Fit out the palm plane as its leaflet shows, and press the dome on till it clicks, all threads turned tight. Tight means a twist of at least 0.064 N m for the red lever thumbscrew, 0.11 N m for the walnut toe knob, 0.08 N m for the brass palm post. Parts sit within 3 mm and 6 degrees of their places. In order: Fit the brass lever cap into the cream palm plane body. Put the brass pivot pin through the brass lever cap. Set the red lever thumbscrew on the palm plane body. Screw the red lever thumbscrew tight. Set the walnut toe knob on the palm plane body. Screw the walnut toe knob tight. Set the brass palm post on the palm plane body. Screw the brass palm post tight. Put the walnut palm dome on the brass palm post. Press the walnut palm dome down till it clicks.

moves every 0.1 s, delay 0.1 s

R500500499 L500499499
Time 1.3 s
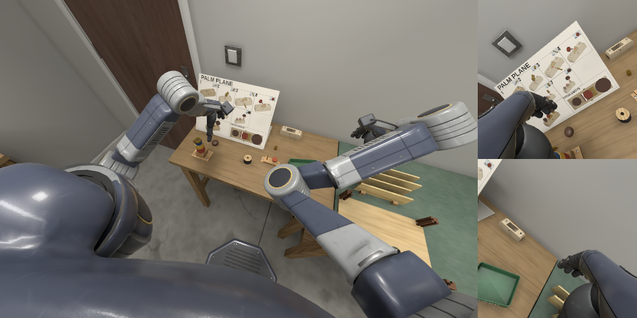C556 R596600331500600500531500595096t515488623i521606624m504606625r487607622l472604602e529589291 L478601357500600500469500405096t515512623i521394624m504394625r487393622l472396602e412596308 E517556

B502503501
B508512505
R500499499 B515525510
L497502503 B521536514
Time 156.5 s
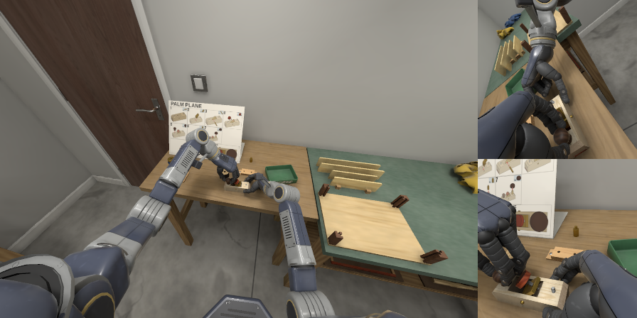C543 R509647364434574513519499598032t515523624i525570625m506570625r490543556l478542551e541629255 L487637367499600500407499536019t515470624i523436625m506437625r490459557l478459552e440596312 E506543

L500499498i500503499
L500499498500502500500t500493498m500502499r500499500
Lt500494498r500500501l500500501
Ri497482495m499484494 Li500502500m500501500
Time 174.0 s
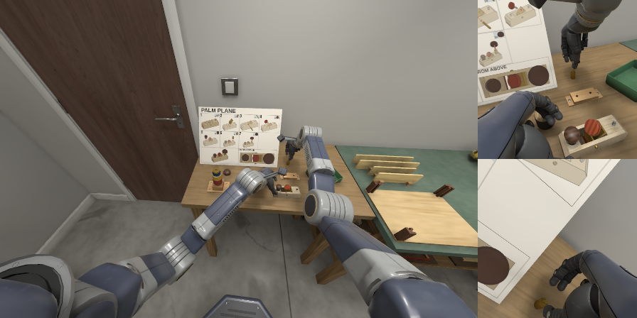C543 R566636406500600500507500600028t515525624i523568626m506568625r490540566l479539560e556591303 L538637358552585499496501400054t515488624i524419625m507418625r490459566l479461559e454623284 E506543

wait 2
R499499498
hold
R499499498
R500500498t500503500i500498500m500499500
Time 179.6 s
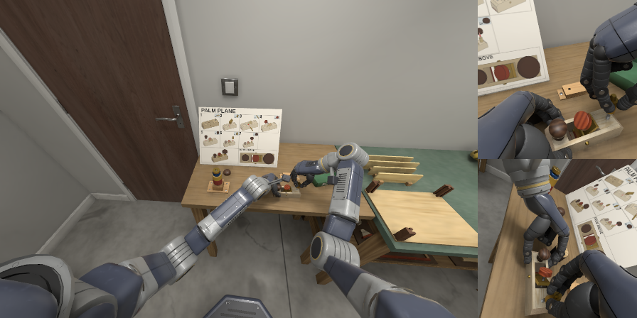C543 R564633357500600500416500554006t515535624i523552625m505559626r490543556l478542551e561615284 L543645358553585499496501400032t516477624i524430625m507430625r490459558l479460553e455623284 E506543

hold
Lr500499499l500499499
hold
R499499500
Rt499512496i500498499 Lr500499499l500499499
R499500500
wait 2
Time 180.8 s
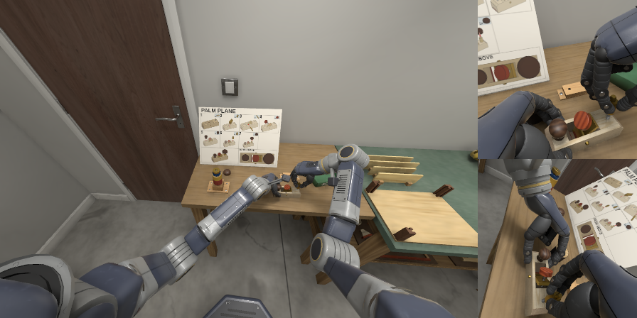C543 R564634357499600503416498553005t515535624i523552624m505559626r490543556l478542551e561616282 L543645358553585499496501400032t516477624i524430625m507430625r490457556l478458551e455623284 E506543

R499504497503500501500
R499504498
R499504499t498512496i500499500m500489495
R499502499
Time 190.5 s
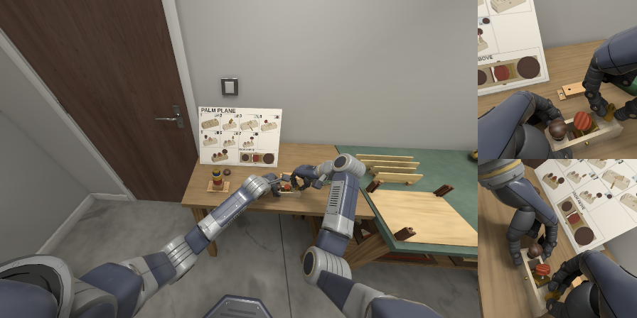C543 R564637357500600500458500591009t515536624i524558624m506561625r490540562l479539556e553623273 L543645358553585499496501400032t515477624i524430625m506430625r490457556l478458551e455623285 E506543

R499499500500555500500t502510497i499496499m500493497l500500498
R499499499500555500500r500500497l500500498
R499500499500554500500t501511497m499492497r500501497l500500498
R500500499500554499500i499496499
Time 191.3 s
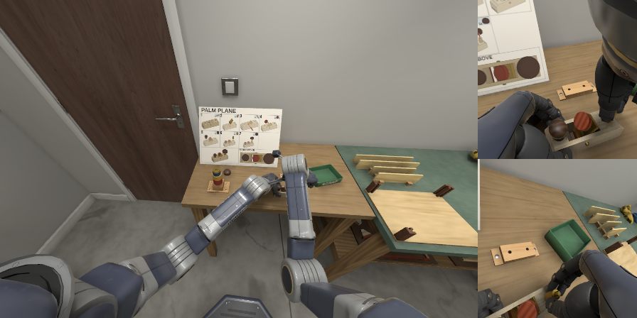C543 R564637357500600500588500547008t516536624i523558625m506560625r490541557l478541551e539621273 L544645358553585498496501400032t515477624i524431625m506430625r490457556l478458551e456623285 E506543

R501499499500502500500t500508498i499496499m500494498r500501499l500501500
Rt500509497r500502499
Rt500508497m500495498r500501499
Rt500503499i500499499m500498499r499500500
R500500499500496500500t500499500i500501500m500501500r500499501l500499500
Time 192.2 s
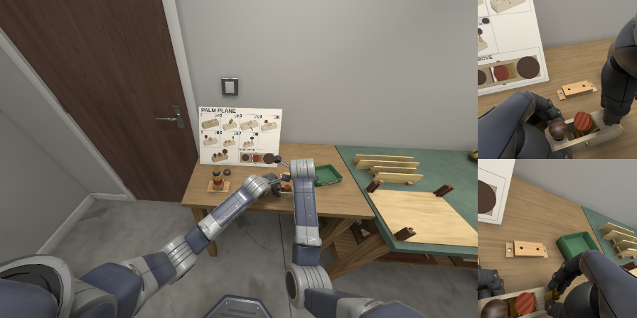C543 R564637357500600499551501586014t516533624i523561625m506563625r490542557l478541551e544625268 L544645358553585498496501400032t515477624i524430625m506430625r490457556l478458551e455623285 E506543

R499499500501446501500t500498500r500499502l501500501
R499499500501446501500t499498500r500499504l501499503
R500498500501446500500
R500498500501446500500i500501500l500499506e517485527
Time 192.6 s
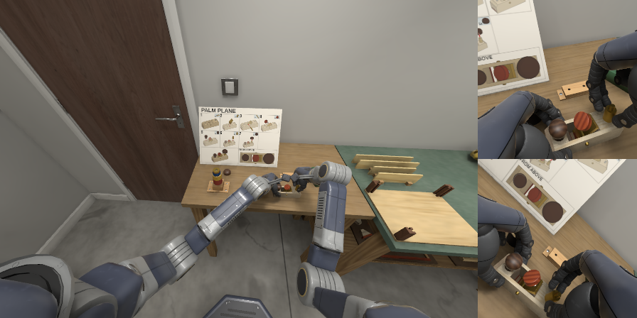C543 R564637357501600499463501593016t516531624i523562625m506563625r490541560l479540554e552624271 L544645358553585498496501400032t515477624i524430625m506430625r490457556l478458551e455623285 E506543

R499498500501445501500r500500502 Lt502467488m500515495
R499498500501449501500t499504500i500497501m500496500r500499505l500500505
R500498499500468501500t500505500m500495500
R499499499500492501500t500501500i500495500l501500501
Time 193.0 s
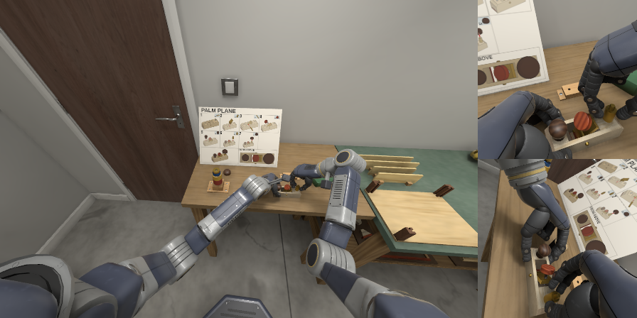C543 R564637357500600500418500557013t515533625i523560626m506560626r490540565l478539559e559617282 L543645358553585498496501400032t515477624i524430625m506430625r490457556l478458551e455623285 E506543

R498500500500521500500t500503499i500500499m500500499
R498500500500543500500t501508497i500499498m500498498r500501498l501500498
R499499499500552500500t501513496i499498499m500496498r500500497l501500497
R499499499500554500500i499497499r500500497
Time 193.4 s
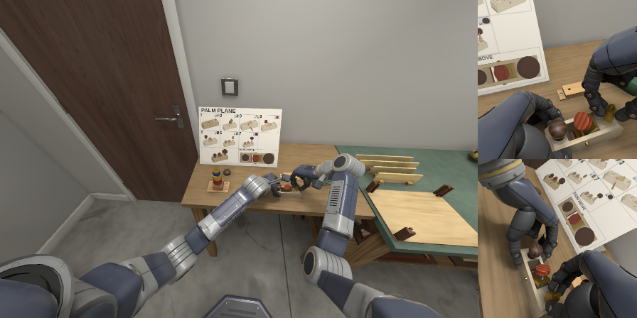C543 R564637357500600499457501590009t515535624i523559624m506560625r490540564l479539558e553623273 L543645358553585499496501400032t515477624i524430625m506430625r490457556l478458551e455623285 E506543

R498499500500554500500i499496499m499495498r500500497l500500497
R499499500500554500500t502511497i500495499m499494498r500500497
R499499500500555500500m499493497r500500497l500500498
R499499500500555499500r500500497l500501498
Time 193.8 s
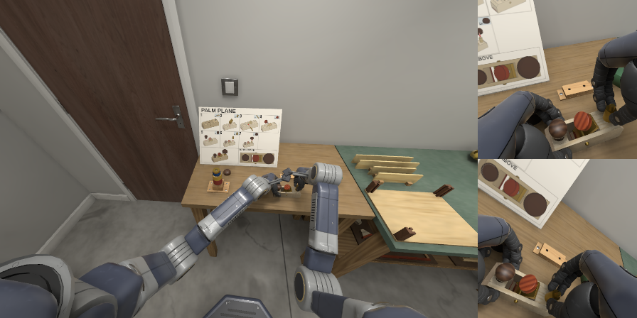C543 R564637357499600499537501593008t515536624i524558625m506559625r490540560l479540555e546626267 L544645358553585499496501400032t515477624i524430625m506430625r490457556l478458551e455623285 E506543

R499499500500554499500t501510497l501501498e478490515
R500498500500551499500t501508498i499497499m500495498l500500499
R500498499500532499500t500503499i500499499m500498499r500500501l500499500
R500498499500507499500t500499500i500501500m500501500l500499501
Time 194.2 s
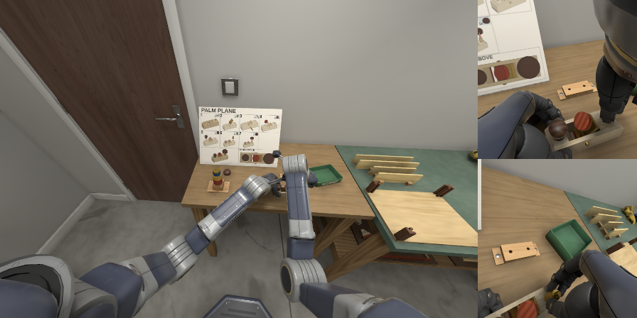C543 R564637357499600500587501549008t515535624i524558625m506559625r490540558l478540553e539621273 L544645358553585498496500400032t515477624i524430625m507430625r490457556l478458551e456623285 E506543

R500499499500478500500t500498500i500502500m500502500
R500499499500457500500t500498500i500503500m500503500l500500501
R500499499500448500500i500502500m500502500
R500499499501446500500
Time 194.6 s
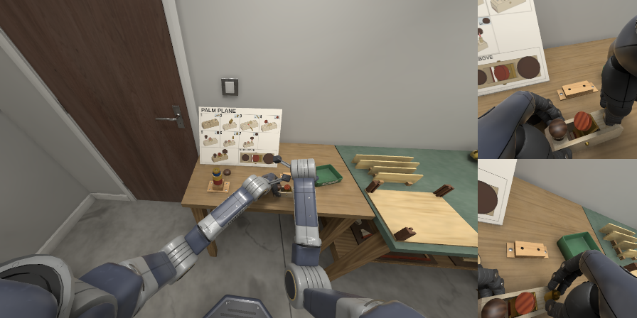C543 R564637357499600499550501586013t515533624i524561625m506562625r490540560l478539554e543625268 L543645359553585499496501400032t515477624i524430625m507430625r490457556l478458551e455623285 E506543

R500499499501446500500t500499500i500501500r500500502l501500502
R499500499501446500500t500498500
R499499500501445500500i500501500m501500500r500500502l500500502
R500499500501445501500r500500502l500500502
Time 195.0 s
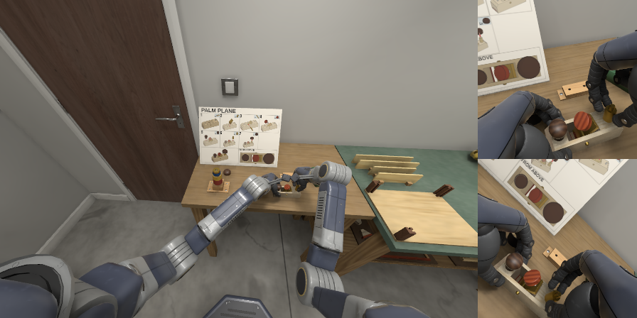C543 R564637357501600499471501596016t515531624i524562625m506562625r491540562l479539556e551624271 L544645359553585499496501400032t515477624i524430625m507430625r490457556l478458551e455623285 E506543

R500499500500446501500r500500502
R500499499500450501500t500504500i500497500m500497500r500500504l500500503
R500498499501469501500m500496500
R500499499501493500500t500499500i500496500m500496500
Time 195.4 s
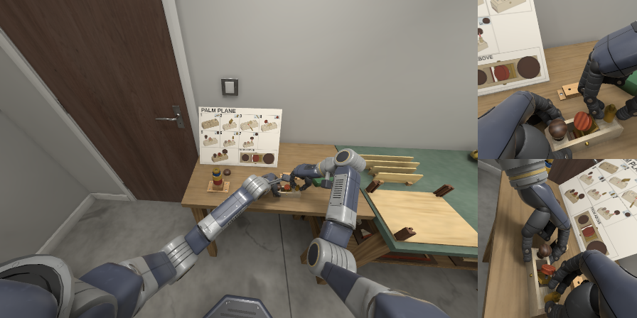C543 R564637357500600500417500556013t515532625i524560625m506560625r491540566l478539559e560617282 L543645358553585499496501400032t515477624i524430625m506430625r490457556l478458551e455623285 E506543

R499500499500521500500t500503499i500501500m500500499
R499500499499543500500t501508498i499499500m500499499r500501498l501500498
R499499499500552500500t501512497i499498499m499497498r500500497e475519472
R499499500500554500500t501511497i499496499m499495498l501500497
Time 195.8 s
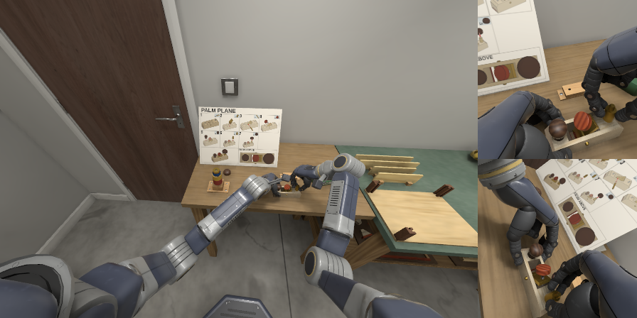C543 R564637357500600500457500590010t515535624i523559625m506560625r491540564l479539558e553623273 L543645358553585499496501400032t515477624i524430625m506430625r490457556l478458551e455623285 E506543

R498499500500554500500m500494498r500500497l501500497
R499499500500554500500t501510497i499495499m500493498r500500497
R499499500500555500500l500500498
R499499500500555499500i499495498r499500497l500500498
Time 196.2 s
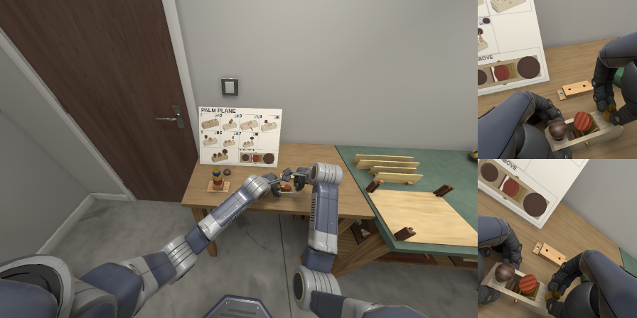C543 R564637357499600499537501593008t515536624i523558625m506559625r491540561l479539555e545626267 L544645359553585499496501400032t515477624i524430625m506430625r490457556l478458551e455623285 E506543

R499499499500554499500l500500498 Lt503467489
R499499499500550499500r500501497l500501498
R500498499500531499500
R500498499500511499500
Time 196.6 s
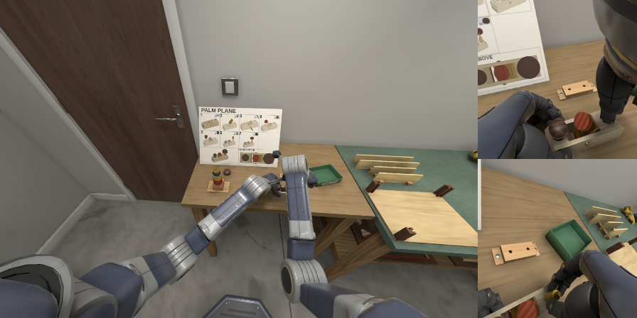C543 R564637357500600501587500549008t515535624i523558625m506559625r491540558l479540553e539622273 L544645358553585498496501400032t515477624i524430625m507430625r490457556l478458551e456623285 E506543

Rt501508498i500497499m500495498r499501499l500501498
Rt501506498i500498499m500496498r499501499
hold
Rr500501499
Rt500504499i500499500m500498499
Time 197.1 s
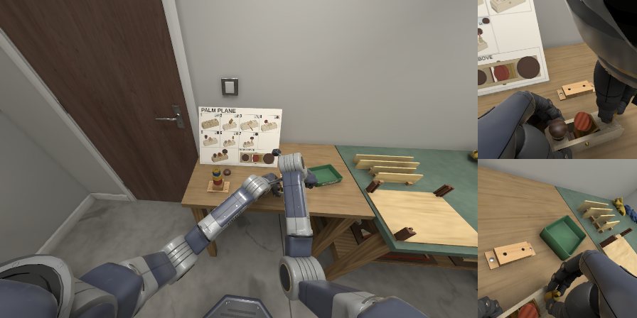C543 R564637357500600500588500548009t515535624i524558625m506559625r490542556l478541551e538621273 L544645358553585498496501400032t515477624i524430625m507430625r490457556l478458551e455623285 E506543

Rt500500501i500500501m500499500r500500501
R500499499500487500500t500498500i500501500m500501500r500499501
R499500499500465500500t500497500i500503500m500503500
R499500499500451500500
R500499499500447500500t500499500
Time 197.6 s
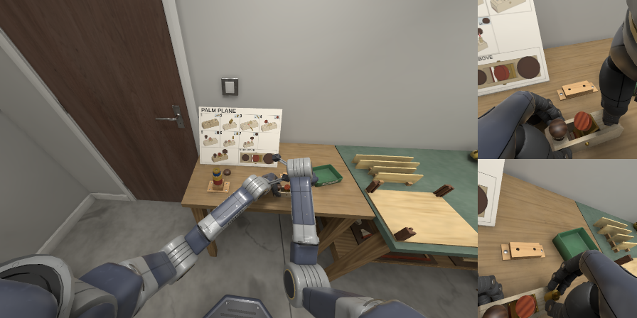C543 R564637357500600500558500581014t515532624i524561625m506562625r490541557l478541551e543625268 L544645358553585499496501400032t515477624i524430625m507430625r490457556l478458551e455623285 E506543

R500499499500447500500t500499500i500499500r500500501l500500501
R500500499500447501500i500501500r500500502l501498503
R500500499500446501500r500499506l500498505
R500500500501446501500l500499503
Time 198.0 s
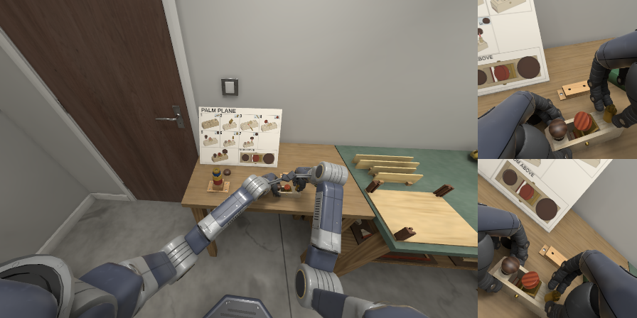C543 R564637357500600499481501598016t515531624i524562625m506563625r490540560l479540554e550625270 L544645359553585499496501400032t515477624i524430625m507430625r490457556l478458551e455623285 E506543

R499499500501446501500r500500503l500500502
R499499499500446500500r500500502l501500502e520477533
R500499499500459500500t500505500i500496500m500495500r500500503l501500504
R499499499500481501500
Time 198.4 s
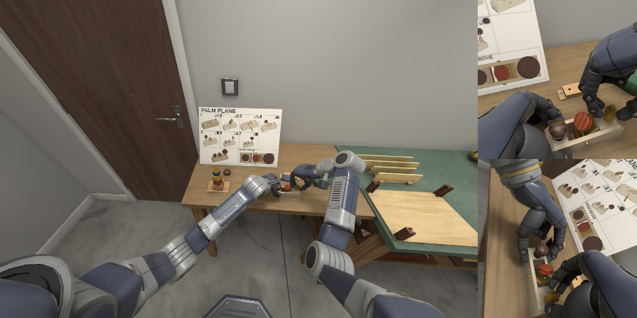C543 R564637357501600500419500559015t515531624i524562625m506562625r490540564l479539557e558617281 L543645358553585498496501400032t515477624i524430625m507430625r490457556l478458551e455623285 E506543

R499500498500508501500t499500500i500496500l500500502 Lt504467488
R498500499500534500500t500504499i499501500m500500499
R498500499499549500500t501509497i499499499m500499498r500501498l500500498
R499499499500554500500t502514495i499497498m500496497r500500497
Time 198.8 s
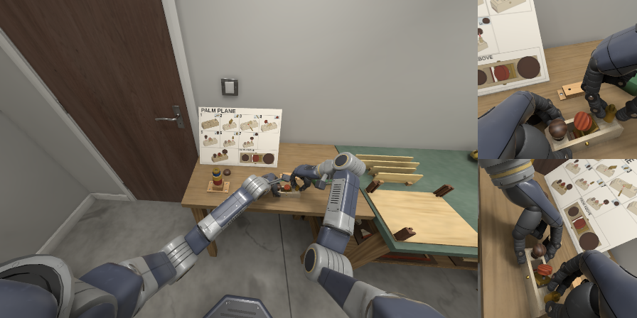C543 R564637357500600499449501586011t514533624i523559625m506560625r490540566l479539559e554622275 L543645358553585499496501400032t515477624i524430625m507430625r490457556l478458551e455623285 E506543

R499499499500555500500t502512496r500500497l501500497
R499499499500554500500i500496499m499493498r500500497
R499499500500554499500r500500497l501501498
R499499500500554499500r500500497l500500498
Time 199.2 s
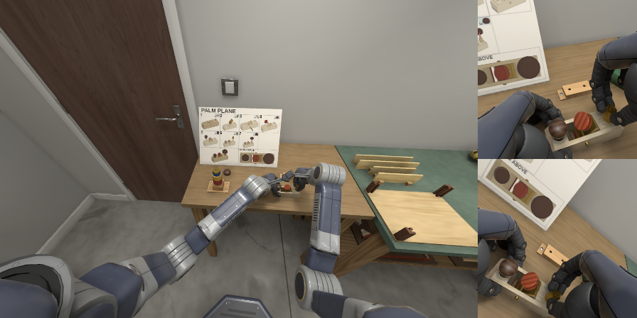C543 R564638357499600499528501596008t515536623i524558624m506560625r490540562l479540556e546626267 L543645358553585499496501400032t515477624i524430625m507430625r490457556l478458551e455623285 E506543

R499499500500555499500r500500497l500500498
R499499499500555499500
R499498499500542499500t500505499i499498500m500497499r500500499
R500498499500520499500t499500500i500499500m500501500r500500501l500500501
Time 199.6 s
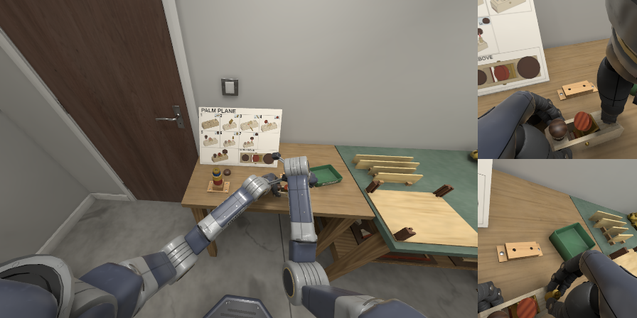C543 R564637357500600500588500548008t515535624i524558625m506560625r490540559l479540554e539622273 L544645358553585498496501400032t515477624i524430625m507430625r490457556l478458551e456623285 E506543

R500499499500493500500t500498500i500501500m500502500
R500499499500466500500i500502500
R500499499500451500500
R500499499500447500500
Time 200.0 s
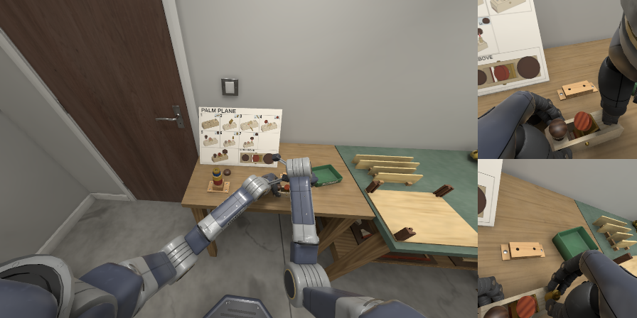C543 R564637357500600499560501580012t515534624i524560625m506562625r490540560l479540555e543625268 L543645358553585499496501400032t515477624i524430625m507430625r490457556l478458551e455623285 E506543

R500500499500446500500
R500500499501446500500
R500499499501446500500e514494515
R500499500500446501500
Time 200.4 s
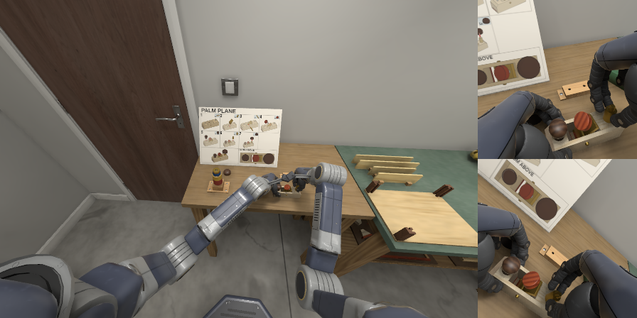C543 R564637357501600499482501598012t515534624i524560625m506562625r490540560l479540555e550625269 L543645359553585499496501400032t515477624i524430625m507430625r490457556l478458551e455623285 E506543

R500499500500446501500
R500499500501446501500
R500499499501458501500t499500500i500501500r500500506l500499505
R500498499500480501500t500504499i500499500m500498499r500500505l500500504
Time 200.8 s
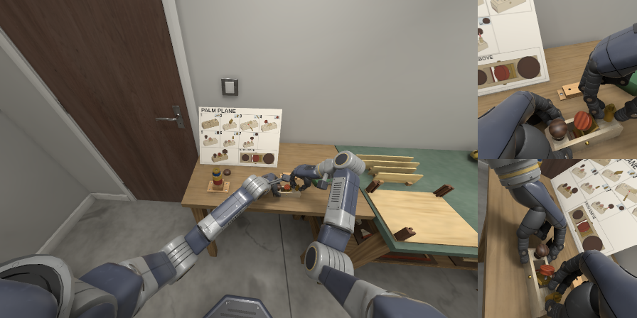C543 R564637357500600501420500560013t516533624i524560625m506562625r491540562l479539556e558617281 L543645358553585499496501400032t516477624i524430625m507430625r490457556l478458551e455623285 E506543

R500499499499508500500t500509498i499496499m500495498r499501501l500500501
R499500499499534500500t500511497i499495499m500495498r500500497l501501497
R498499499500549500500t500506498i500498499m500497499r500500497
R499499499500553500500t501506498i500499499m500496498r500500497l501501498
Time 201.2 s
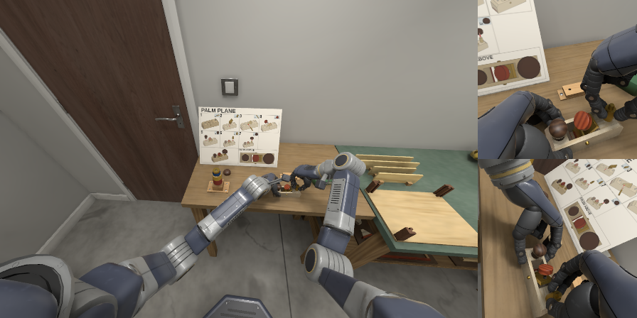C543 R564637357500600500449500586008t515536623i523557624m506561625r490540562l479540556e554622274 L543645358553585499497501400032t516477624i524430625m507430625r490457556l478458551e455623285 E506543

R499499499500554500500t501507498m500494498r500500497l500500498
R500499500500555500500t501508498i499498500l500500498e479507483
R500499500500554499500r500501497l500500498
R500500499500554499500i500497499m500493497l500501498
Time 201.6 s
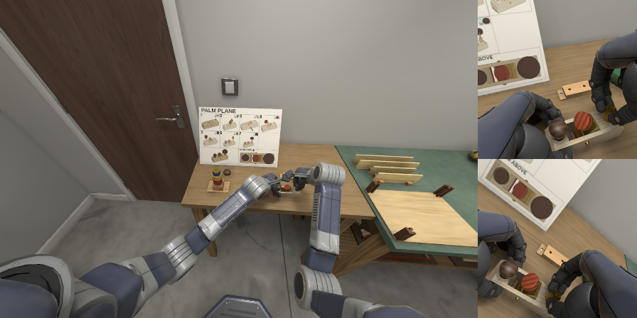C543 R564637357499600499528501596008t516537623i523557624m506561625r490540559l479540553e545626267 L544645358553585499496501400032t516477624i524430625m507430625r490457556l478458551e455623285 E506543

R500500499500554500500t500509497i500496499m500492497r500501498l500501498
R500500499500554500500r500501498
R500499499500542499500l500501499
R500499499500520499500
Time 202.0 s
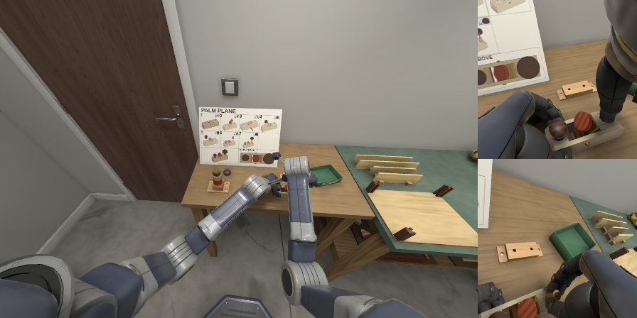C543 R564637357500600500586500551007t517537623i524556624m507561625r490542556l478541551e538622273 L544645358553585498496501400032t515477624i524430625m507430625r490457556l478458551e456623285 E506543

Rr499501499
hold
hold
Rt500505499i500498500m500496499
R500499499500496500500t499500500i500500501m500499500r501500500
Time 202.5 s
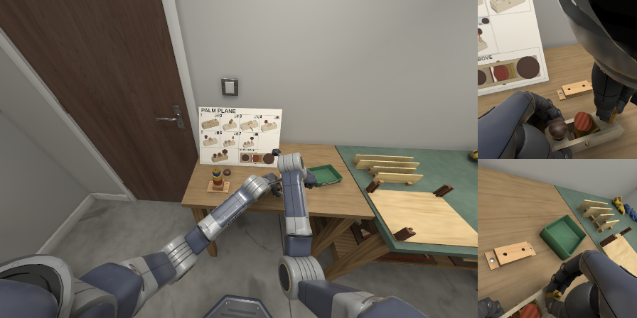C543 R564637357500600500588500547007t517536624i524556625m507561625r490542556l478542551e538621273 L544645358553585498496501400032t515477624i524430625m507430625r490457556l478458551e455623285 E506543

R500499499499477500500t500499500i500502500m500501500
R500500499499457500500t500498500m500502500
R500500498500448500500i500502499
R500499499501446501500
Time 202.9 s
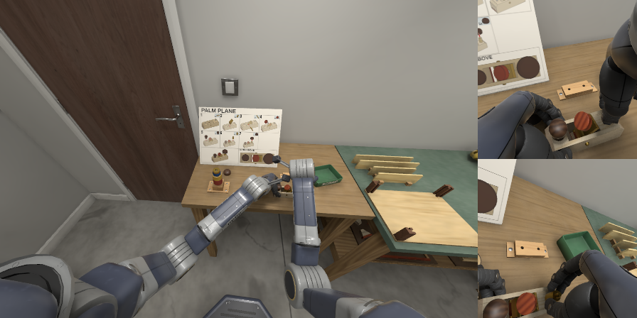C543 R564638357500600499551501586012t517534624i524558625m507563625r491542556l478542551e543625268 L544645358553585498496501400032t515477624i524430625m507430625r490457556l478458551e455623285 E506543

R500499500501446501500
R500499500501446500500 Lm499516494
R500499500501446500500
R500499499501446501500
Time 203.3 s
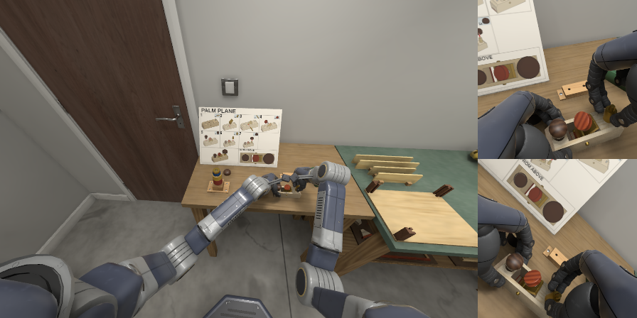C543 R564638357501600499472501596013t517533624i524559624m507563625r491542556l478542551e551624271 L544645358553585499496501400032t516477624i524430625m507430625r490457556l478458551e455623285 E506543

R500498500501445501500
R500498500501449501500t498499500i500499501m500495500r499498510l501497509
R500498499500470501500t498502500i500502501m500498500l501497508
R500498499500495501500t499507498i499500500m499497498r499499506l500499505
